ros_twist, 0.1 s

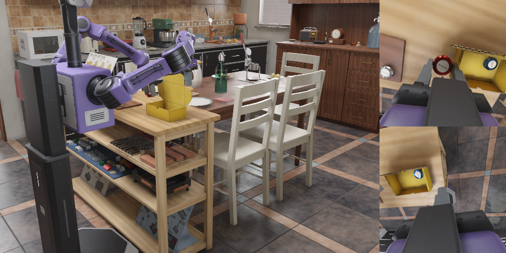R 533 -187 211, 14 7 -99, 1 -100 -7, 0. L 544 143 103, 27 2 -96, 4 -100 -1, 48. Base. Camera -640 -1480 571, 64 70 -32, 74 -68 -1

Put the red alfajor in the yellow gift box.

right_twist: {linear: {x: 0.000, y: 0.000, z: 0.000}, angular: {x: 0.00, y: 0.00, z: 0.00}}
right_gripper: {position: 0.000}
left_twist: {linear: {x: 0.026, y: -0.249, z: -0.013}, angular: {x: 0.00, y: 0.00, z: 0.00}}
left_gripper: {position: 0.045}
cmd_vel: {linear: {x: 0.000, y: 0.000}, angular: {z: 0.00}}
